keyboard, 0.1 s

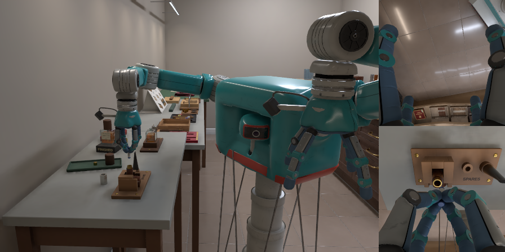R -189 302 911, -1 100 1, 74 0 68, 2, tips 0 -9 122, 8 0 122, 0 7 122, -8 0 122. L 217 196 463, 0 100 0, -46 0 89, 126, tips 0 73 123, 73 0 123, 0 -73 123, -73 0 123. Base. Camera 441, 0 24 97, 100 0 0

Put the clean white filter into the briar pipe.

R> s1 x2
